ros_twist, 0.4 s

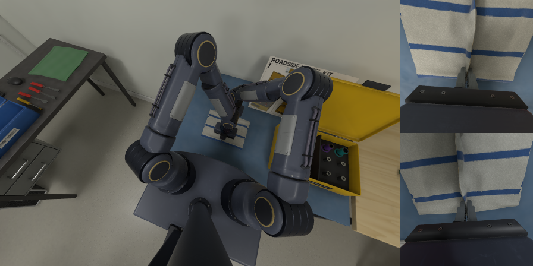R 498 2 17, 0 0 -100, 1 100 0, 4. L 354 2 18, -1 0 -100, -1 -100 0, 4. Base. Head 21 67. Camera 29 20 786, 36 14 -92, 35 -94 0

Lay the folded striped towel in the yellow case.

right_twist: {linear: {x: -0.001, y: -0.016, z: 0.242}, angular: {x: 0.00, y: 0.01, z: -0.05}}
right_gripper: {position: 0.002}
left_twist: {linear: {x: 0.006, y: -0.008, z: 0.240}, angular: {x: 0.02, y: 0.00, z: -0.03}}
left_gripper: {position: 0.002}
cmd_vel: {linear: {x: 0.000, y: 0.000}, angular: {z: 0.000}}
head: {pan: 0.00, tilt: 0.00}
